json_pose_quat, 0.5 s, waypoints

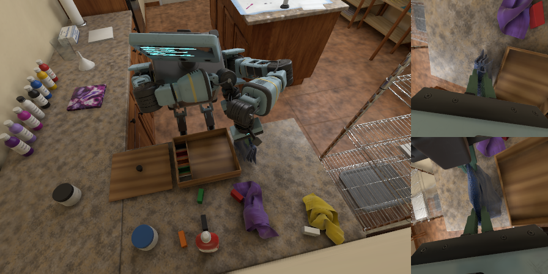R 451 178 1089, 41 28 -87, -2 -95 -32, 9. L 557 180 1081, 1 29 -96, -3 -96 -29, 9. Base. Camera 964 -53 1763, -57 7 -82, 19 98 -5
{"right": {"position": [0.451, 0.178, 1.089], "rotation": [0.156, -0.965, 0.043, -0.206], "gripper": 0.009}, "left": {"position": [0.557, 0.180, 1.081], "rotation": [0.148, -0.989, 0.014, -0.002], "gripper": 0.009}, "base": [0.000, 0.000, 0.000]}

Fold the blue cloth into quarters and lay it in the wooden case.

{"right": {"position": [0.451, 0.156, 1.057], "rotation": [0.160, -0.963, 0.045, -0.214], "gripper": 0.006}, "left": {"position": [0.556, 0.155, 1.051], "rotation": [0.144, -0.989, 0.015, 0.005], "gripper": 0.007}}
